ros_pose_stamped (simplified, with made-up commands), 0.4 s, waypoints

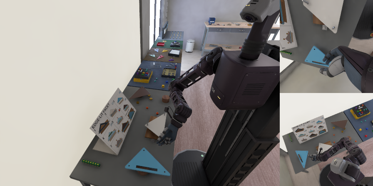R 383 90 877, 75 64 -15, -11 -10 -99, 20, tips 12 23 105, 20 56 105, 5 55 106, -9 34 55, -18 33 50. Base. Camera 457 522 1501, 3 -81 -59, -100 -1 -3
pose: {position: {x: 0.3825, y: 0.0900, z: 0.8774}, orientation: {x: -0.688, y: 0.318, z: -0.274, w: 0.592}}
gripper: {position: 0.0197}
thumb: {thumb_x: 0.0123, thumb_y: 0.0232, thumb_z: 0.1046}
index: {index_x: 0.0196, index_y: 0.0556, index_z: 0.1051}
middle: {middle_x: 0.0050, middle_y: 0.0553, middle_z: 0.1056}
ring: {ring_x: -0.0087, ring_y: 0.0338, ring_z: 0.0549}
little: {little_x: -0.0181, little_y: 0.0331, little_z: 0.0498}
base: {forward: 0.0000, left: 0.0000, turn_left: 0.000}

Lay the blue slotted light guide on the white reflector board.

pose: {position: {x: 0.3923, y: 0.1035, z: 0.8038}, orientation: {x: -0.690, y: 0.315, z: -0.271, w: 0.593}}
gripper: {position: 0.0194}
thumb: {thumb_x: 0.0125, thumb_y: 0.0231, thumb_z: 0.1046}
index: {index_x: 0.0204, index_y: 0.0559, index_z: 0.1051}
middle: {middle_x: 0.0050, middle_y: 0.0554, middle_z: 0.1055}
ring: {ring_x: -0.0088, ring_y: 0.0340, ring_z: 0.0545}
little: {little_x: -0.0176, little_y: 0.0334, little_z: 0.0490}
base: {forward: -0.0002, left: -0.0002, turn_left: 0.000}
